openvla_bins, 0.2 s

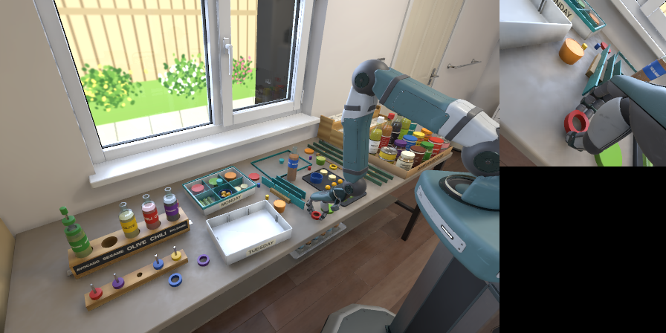R 278 199 1059, -2 85 53, -63 -42 65, 33, tips 15 24 124, 21 72 125, 4 72 125. Base. Camera 1518, 2 -85 -53

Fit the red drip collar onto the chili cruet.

128 118 122 128 128 128 48 128 128 128 128 127 128 128 126 128 128 128 128
